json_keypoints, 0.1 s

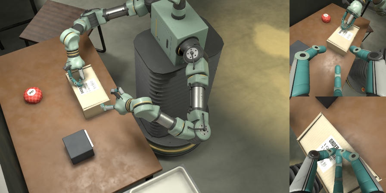R 571 -22 106, 13 54 -83, 32 -82 -48, 0, tips 0 -13 145, 2 -1 145, -6 8 144. L 492 225 219, 34 -73 -60, -53 -67 51, 70, tips 0 43 147, 37 -21 146, -37 -21 147. Base. Camera 740 1068 1553, -25 -50 -83, -89 45 0
{"right": {"points": [555.5, -87.0, 206.1, 568.0, -13.9, 111.2, 574.4, -30.5, 101.4], "thumb": [0.0, -12.6, 145.1], "index": [1.6, -0.9, 144.8], "middle": [-6.4, 7.7, 143.9]}, "left": {"points": [451.3, 311.9, 291.4, 467.8, 194.7, 242.4, 515.5, 254.9, 196.3], "thumb": [0.0, 43.2, 146.7], "index": [36.9, -21.2, 146.3], "middle": [-37.0, -21.3, 146.7]}, "base": [0.0, 0.0, 0.000]}

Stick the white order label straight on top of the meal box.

{"right": {"points": [532.7, -87.1, 204.3, 545.0, -13.9, 109.5, 551.6, -30.9, 99.4], "thumb": [0.0, -12.9, 144.6], "index": [0.4, -0.5, 144.3], "middle": [-8.9, 8.3, 144.9]}, "left": {"points": [451.7, 310.7, 291.2, 468.1, 193.5, 242.1, 515.9, 253.9, 196.0], "thumb": [0.0, 42.7, 146.5], "index": [37.0, -21.1, 146.2], "middle": [-37.1, -21.4, 146.6]}, "base": [0.1, -0.1, 0.000]}
